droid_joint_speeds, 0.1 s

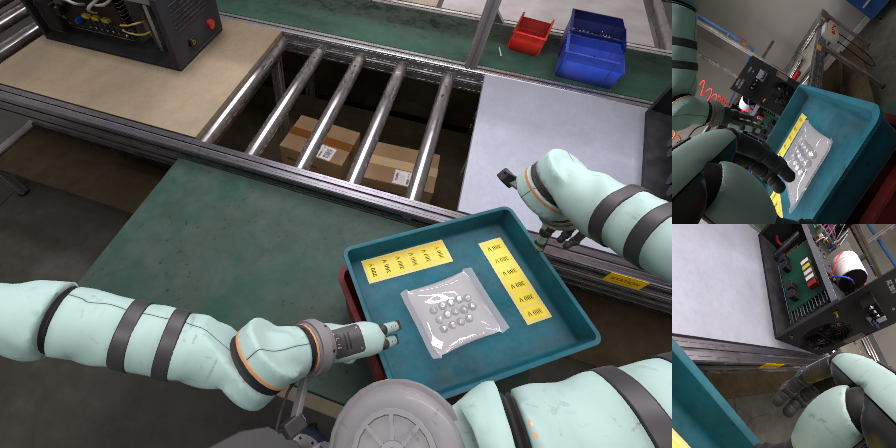R joints 86 132 -107 113 -143 93 -106, 209 -664 245, -13 3 -99, -15 -99 0, 34, tips 12 16 105, 18 62 106, 3 63 106. L joints 104 -2 -87 102 44 -41 64, 199 -303 238, 15 -35 -92, 21 92 -32, 34, tips 13 -16 104, 18 -63 105, 4 -63 105. Torso joints 254. Camera 93 -184 774, 49 -25 -84, -43 -90 2

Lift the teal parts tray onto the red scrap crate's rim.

[0.00, 0.09, 0.38, -0.34, 0.10, 0.24, -0.66, 0.58, 0.000, 0.000, 0.000, 0.000, 0.000, 0.000, 0.000, 0.000, 0.000, 0.14, 0.63, 0.09, 0.59, 0.21, 0.04, -0.03, 0.57, 0.000, 0.000, 0.000, 0.000, 0.000, 0.000, 0.000, 0.000, 0.000, 0.009]
